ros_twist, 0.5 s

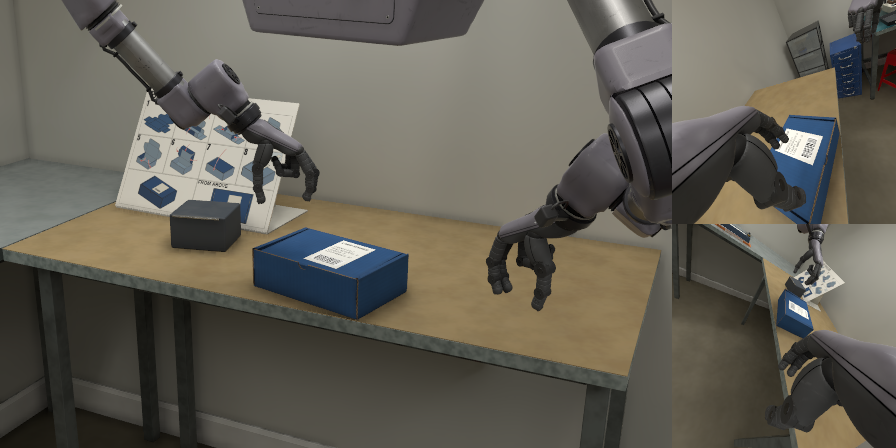R 120 -189 957, 0 0 -100, 34 94 0, 52, tips 15 14 124, 24 81 125, 5 80 126, -11 40 66, -27 38 59. L 200 304 985, -8 -13 -99, -73 69 -3, 65, tips 15 -6 124, 24 -87 125, 5 -87 125, -11 -40 66, -27 -38 59. Base. Camera -893 -633 1415, 76 57 -32, 60 -80 1

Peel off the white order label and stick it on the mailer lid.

right_twist: {linear: {x: 0.000, y: 0.000, z: 0.000}, angular: {x: 0.00, y: 0.00, z: 0.00}}
right_gripper: {position: 0.052}
right_thumb: {thumb_x: 0.000, thumb_y: 0.000, thumb_z: 0.000}
right_index: {index_x: 0.000, index_y: 0.000, index_z: 0.000}
right_middle: {middle_x: 0.000, middle_y: 0.000, middle_z: 0.000}
right_ring: {ring_x: 0.000, ring_y: 0.000, ring_z: 0.000}
right_little: {little_x: 0.000, little_y: 0.000, little_z: 0.000}
left_twist: {linear: {x: -0.001, y: 0.002, z: -0.001}, angular: {x: 0.00, y: 0.00, z: -0.01}}
left_gripper: {position: 0.066}
left_thumb: {thumb_x: 0.000, thumb_y: 0.000, thumb_z: 0.000}
left_index: {index_x: 0.000, index_y: 0.000, index_z: 0.000}
left_middle: {middle_x: 0.000, middle_y: 0.000, middle_z: 0.000}
left_ring: {ring_x: 0.000, ring_y: 0.000, ring_z: 0.000}
left_little: {little_x: 0.000, little_y: 0.000, little_z: 0.000}
cmd_vel: {linear: {x: 0.000, y: 0.000}, angular: {z: 0.000}}
